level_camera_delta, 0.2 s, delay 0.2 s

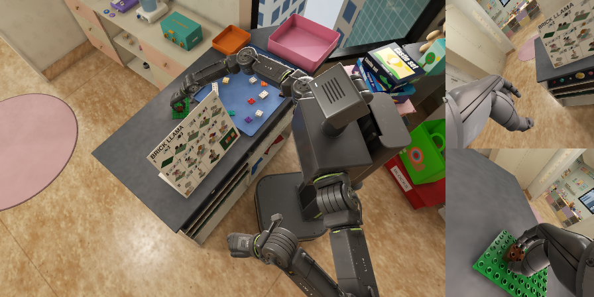R -300 1127 817, -1 100 -1, -100 -1 -7, 26, tips 13 18 105, 20 57 105, 5 57 105, -9 36 47, -18 35 43. L 8 828 89, 0 100 0, 99 0 -17, 30, tips 13 -10 104, 12 -69 105, 5 -37 63, -8 -34 55, -17 -32 50. Base. Camera 1157, -5 89 45, 100 6 0

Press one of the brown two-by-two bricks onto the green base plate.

R500508500500499500485t502521494i499490497m500491496r500499500l500500500 L500500500500500500501t499500501i500500500m500500500r500500499l500500500 B500500500
